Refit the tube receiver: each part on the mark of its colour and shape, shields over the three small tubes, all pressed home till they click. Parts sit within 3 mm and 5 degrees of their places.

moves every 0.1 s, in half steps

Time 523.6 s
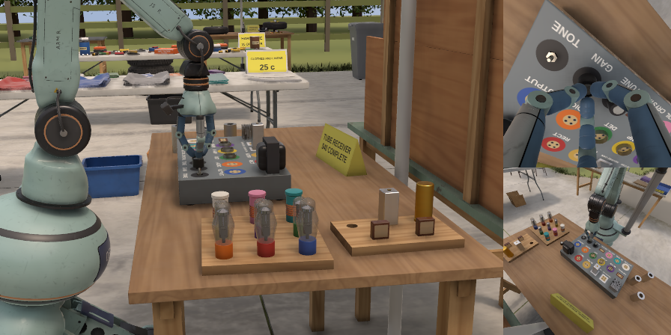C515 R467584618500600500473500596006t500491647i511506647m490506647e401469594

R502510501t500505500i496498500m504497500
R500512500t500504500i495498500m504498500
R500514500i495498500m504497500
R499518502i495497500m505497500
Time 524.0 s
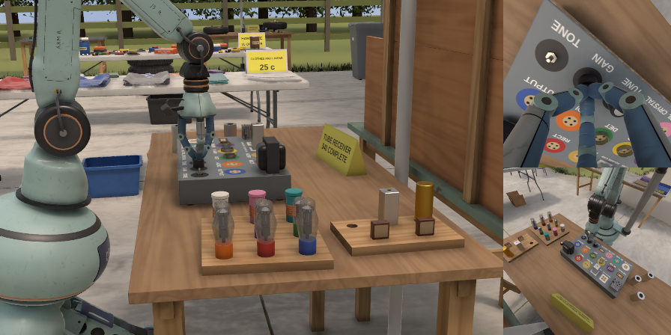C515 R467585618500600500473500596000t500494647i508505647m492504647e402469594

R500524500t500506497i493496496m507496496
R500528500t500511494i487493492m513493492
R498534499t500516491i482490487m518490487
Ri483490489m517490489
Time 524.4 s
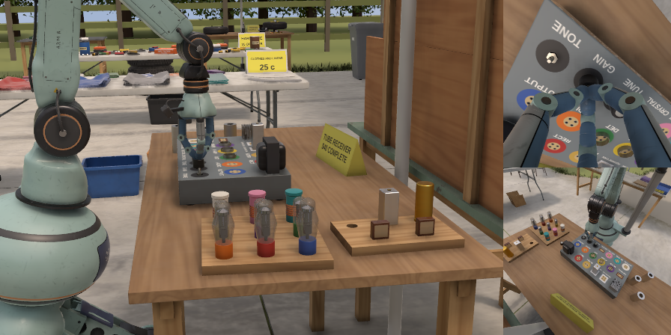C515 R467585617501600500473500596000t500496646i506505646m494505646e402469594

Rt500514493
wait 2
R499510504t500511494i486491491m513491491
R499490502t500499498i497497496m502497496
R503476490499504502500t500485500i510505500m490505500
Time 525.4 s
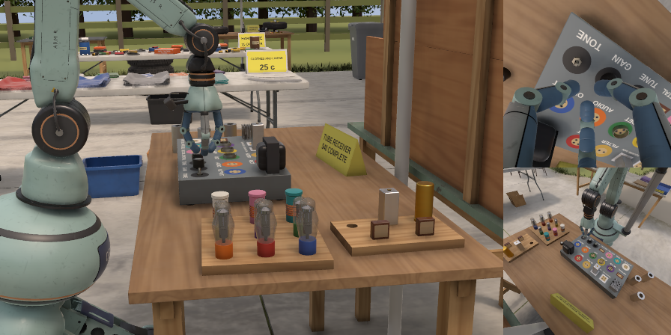C515 R472580608499600500486500599027t500478646i518511647m482511646e401469596

R563508419500534500500t500492500
R569514423498534499500i503502500m497502500
R576518427498534499500
R579524435498534499500
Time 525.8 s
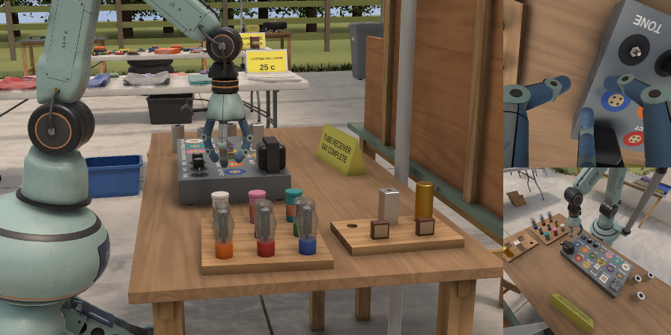C515 R487583591499600501511499599044t500470646i526515647m474515646e416472597

R579532443498532499500
R574546452498530499500
R562556463498524499500
R540556479499514497500
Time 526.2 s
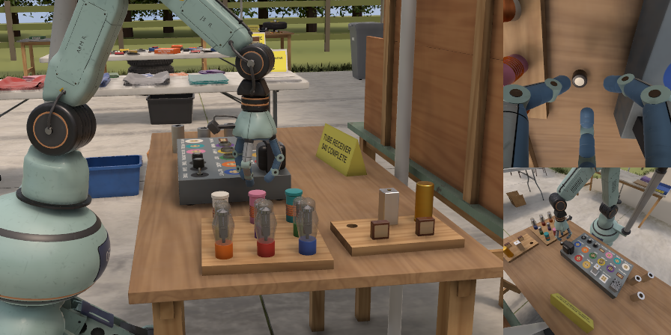C515 R502592580498600501532500595044t500470646i526515647m474515646e434478594

R519546492499506497500
R504526499
hold
R500502500
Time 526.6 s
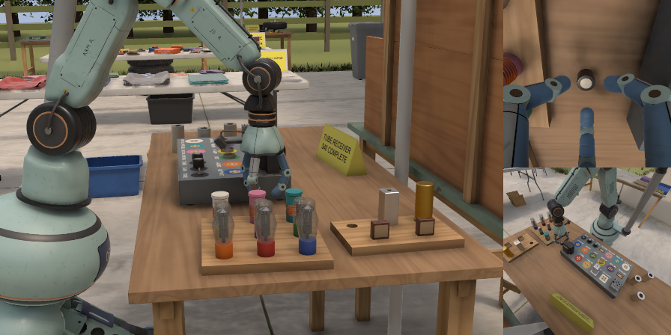C515 R504598579499600500535500594044t500470646i526515647m474515646e439481593

hold
R500502500
R500510500500502500500
R499520497499502497500t500505500i496497500m504498500
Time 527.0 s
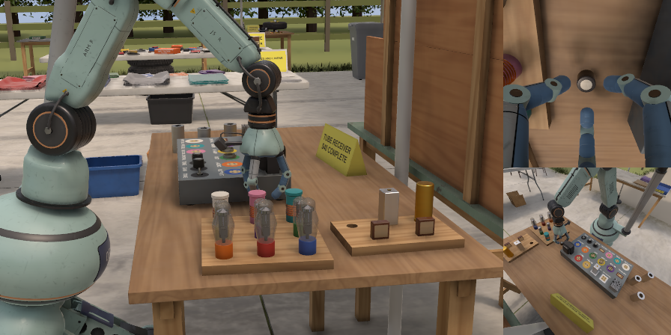C515 R505600579499600500535500594044t500470646i526515647m474515646e439481593

R499528497
R501528498t500505500i496497500m504498500
R500528500t500501500i499499500m501499500
R500524500t500504499i494497498m506497498
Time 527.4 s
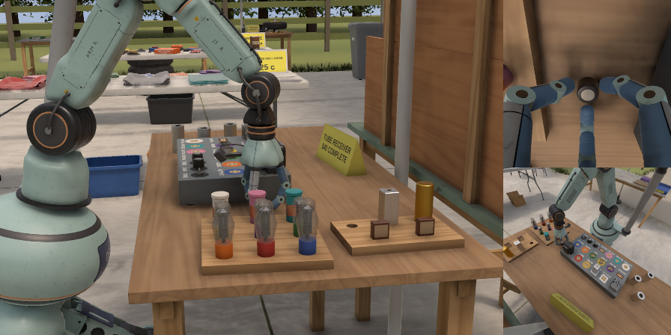C515 R504606579500600500535500594034t500475646i522512647m478513646e442483592

R500514500t500502500i498499500m502499500
Rt500504499i494497498m505497498
Rt500499501i501501501m498501501
Rt500504499i496498499m504497499
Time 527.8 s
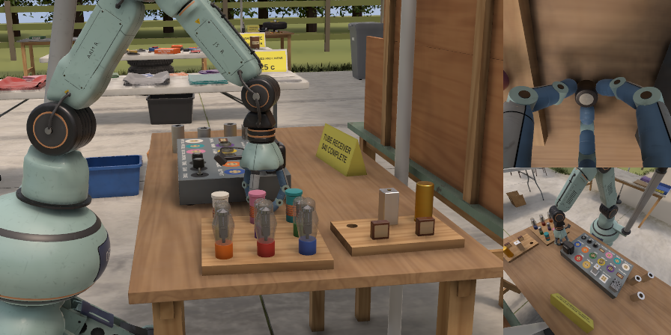C515 R505607579500600500535500594026t500479646i517510646m482510646e443483592

Rt500503500i498499501m502499501
Rt500504500
Rt500501500i499499500
Rt500505497i493496496m507496496
Rt500510495i487492492m513492492
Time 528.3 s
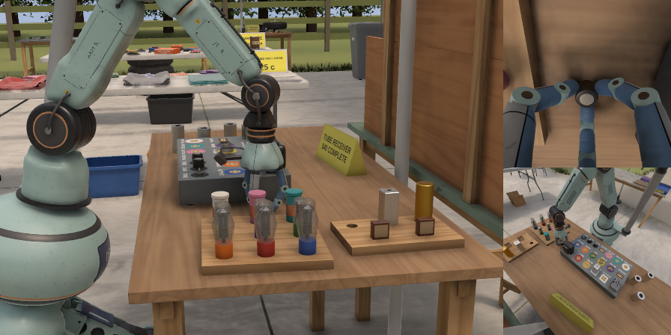C515 R505607579500600500535500594023t500481646i516509646m483510646e443483592

Rt500507497i490494495m510494495
Ri491495496m508495496
hold
Ri491496496
hold
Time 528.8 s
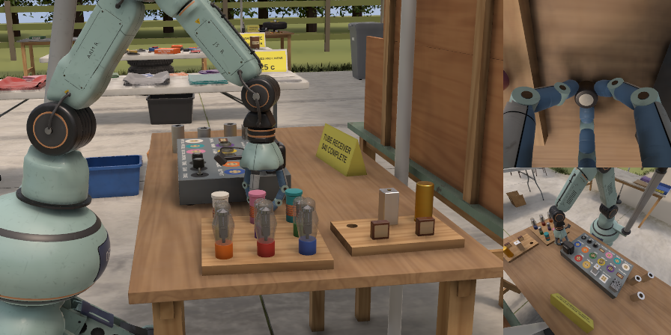C515 R505607579500600500535500594022t500481646i516509645m484509645e443483592

R500498500
R497486501
R495472503
R484452512t500508497m509495496
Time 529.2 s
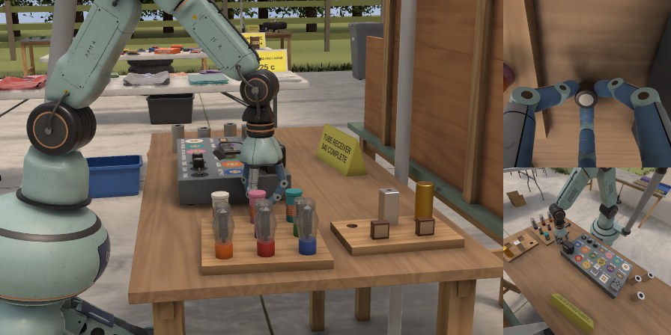C515 R504603579500600500535500593022t500481646i516509645m484509645e441482592

R470440522500498500500i490495495
R454440534500496500500m510494495
R440448542499494502500t500509496i489494494m511493494
R430456547501494503500t500510495i488493493m513492493
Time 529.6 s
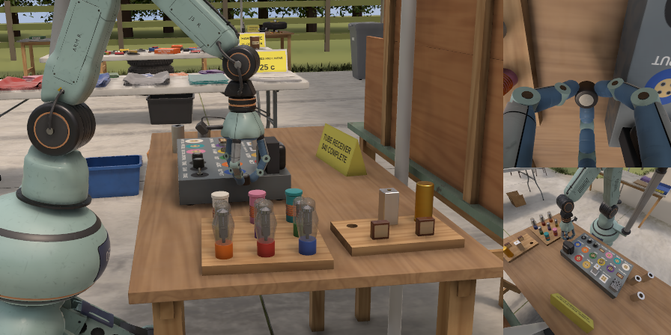C515 R493590587501600499532501595021t500481646i515509645m484509645e426475596

R428464548502494501500i487492493
R425468552500494500500
R427472550499494502500
R432478548501494503500
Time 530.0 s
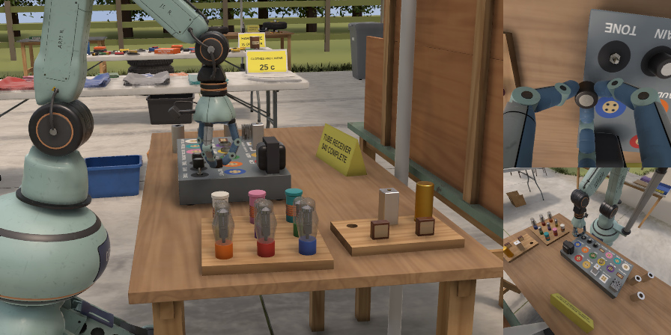C515 R477584598501600499528501596021t500481645i515509645m484509645e408470598

R440486544501494503500
R457502530
R476512517
R489510507502498501500
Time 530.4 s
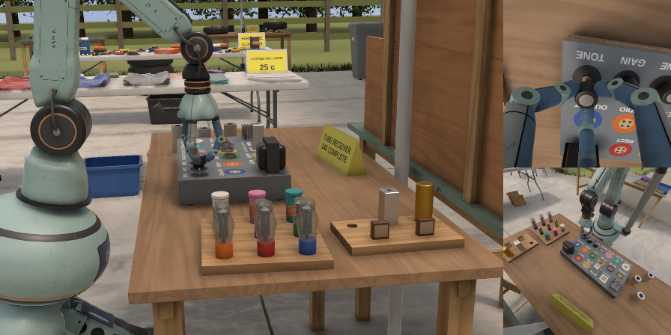C515 R469584604500600499526501597021t500481645i515509645m484509645e400469596

hold
hold
hold
hold
R501504498
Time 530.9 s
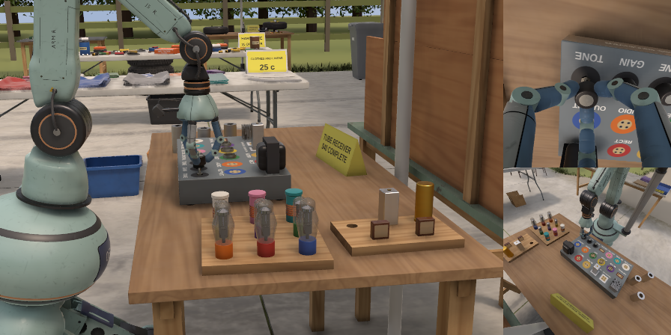C515 R469584604500600500525500597021t500481645i515509645m484509645e400469596

R501510498497500501500
R501512498
R500510500
R498510499
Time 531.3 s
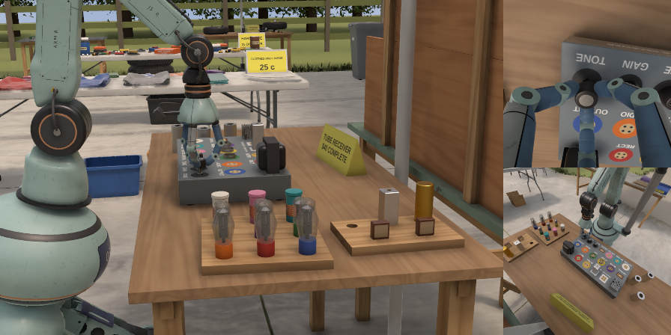C515 R469586604500600499525501597021t500481645i515509645m484509645e402469596

R500512500
R500512500
R500510500
R500510500t500506498i492497497m509495496
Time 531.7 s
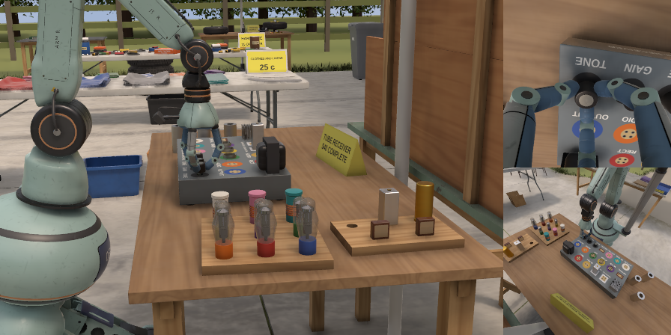C515 R469589604500600499525501597021t500481645i515509645m484509645e403469597

R500510500
R502506501
Rt500508497i490495496m510494495
Rt500509496i489494495m512493494
Rt500510495i487493493m513492493
Rt500508497i490495495m510494495
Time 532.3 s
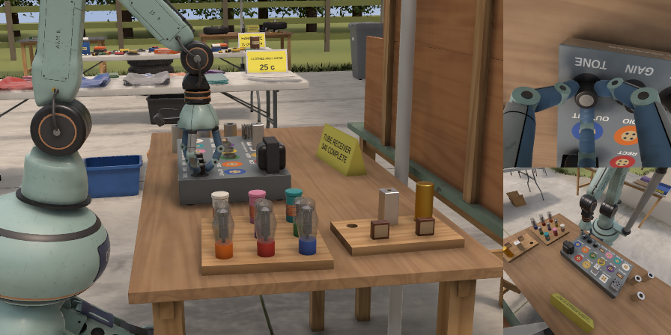C515 R469590604500600499525501597021t500481645i516508645m484509645e404469597

R500502500t500502499i496499499m503498499
R500498500t500499500i501501500m499501500
Rt500497500i503502500m497502500
R500498500t500495500i504503500m496502500
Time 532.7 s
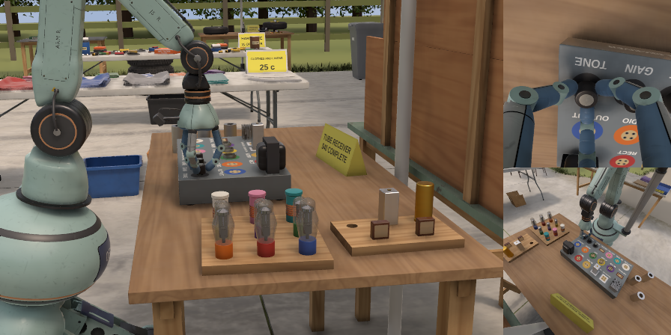C515 R469589604500600499525501597026t500479646i518510645m482510645e404469597

R500490500t500494501i506504501m494503501
R500480500t500495501
R500474500
R500474500t500504501i497498501m503499501
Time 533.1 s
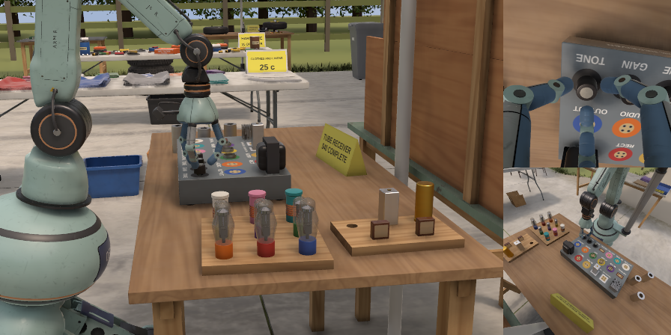C515 R469585604500600499525501597037t500473646i523513646m477513646e401469596

R503482499t500505500
R501492498t500505500m504498500
R500496500502500501500t500506500i495497500m505497500
R500498500t500505500i495497500m505497500
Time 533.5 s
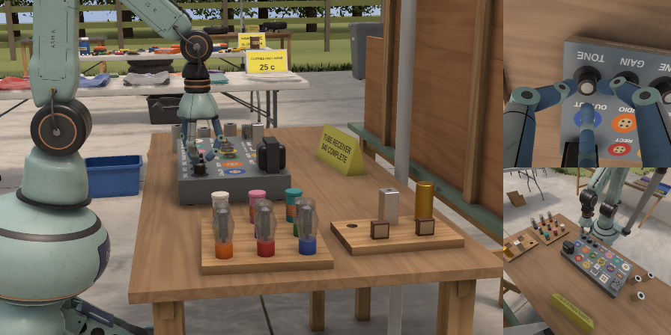C515 R469583603500600500525500597025t500480647i518510647m482511647e399469596

Rt500505500i495497500
R500500500t500506500i495497500m505497500
Rt500505500i495497500m505497500
Rt500505500i495497500m505497500
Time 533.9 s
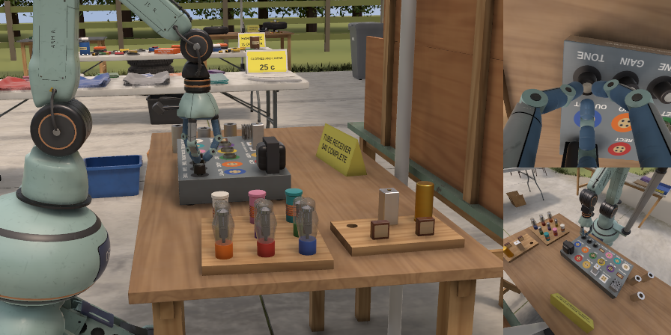C515 R469583603500600500525500597012t500487647i512507647m487507647e399469596

R500502500t500505500i495497500m505497500
R500504500t500505500i495497500m505497500
R500504500t500505500i494497500m505497500
R500506500t500505499i495497499m505497499
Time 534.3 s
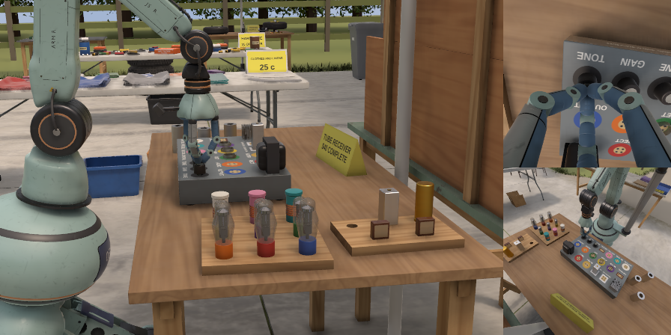C515 R469584603500600500525500597001t500492647i507504648m492505648e400469596

R500508500i495497498m504497498
R500510500t500505498i493496496m506496497
R500512500
R500516500t500507496i492495495m508495495
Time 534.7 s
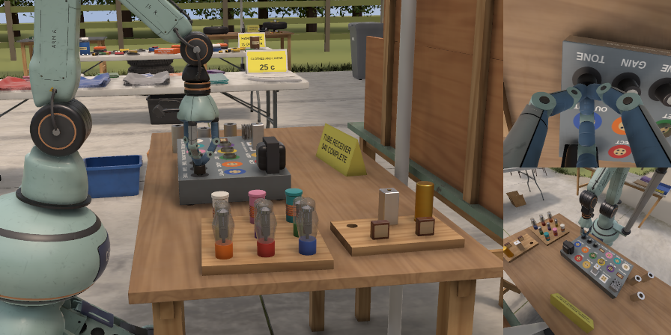C515 R469585603500600500525500597000t500493647i506504647m493504647e400469596

R500522500t500512494i486492491m514492491
R501526498t500515492i482490488m518490488
R500528500t500514492
R500532500
R500534500
hold
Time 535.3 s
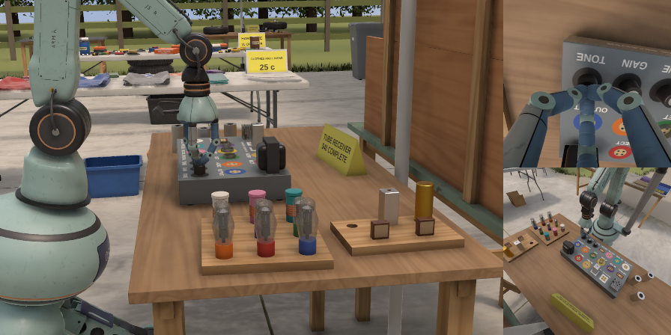C515 R469585603500600500525500597000t500494646i506503646m494503646e401469596

hold
R500508500t500511494i485491491m514492491
R501486498t500499498i497498496m503499496
R508472488500504500500t500487500i510506500m490506500
R517466474500510500500t500494500i506503500m495503500
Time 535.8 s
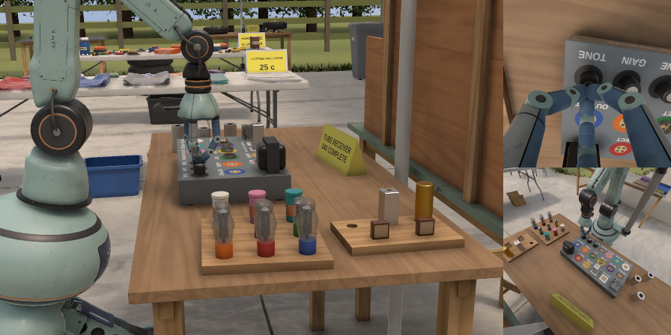C515 R470582602500600500526500596002t500490645i507504645m493504645e399469596

R533474450500520500500t500484501i515509501m485509501
R545484426500530500500t500481501i519511501m481511501
R546494410500536500500
R540500401498536499500
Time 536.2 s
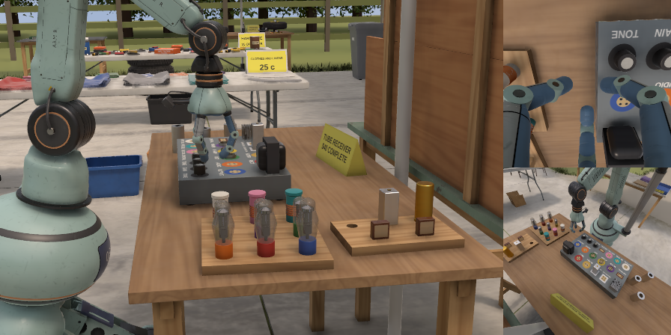C515 R478578588499600501545500589043t500470647i525514647m475515646e405470598

R533502395498538499500
R525504395498538499500m499501500
R517508394498536499500
R509512400498534499500
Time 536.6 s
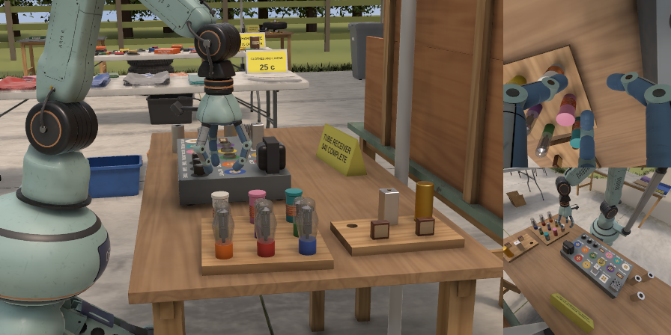C515 R483579565500600501568500574052t500467647i529517647m471517646e416472596

R504518422498526499500
R500520448497518501500
R499512477
R500504494498502499500
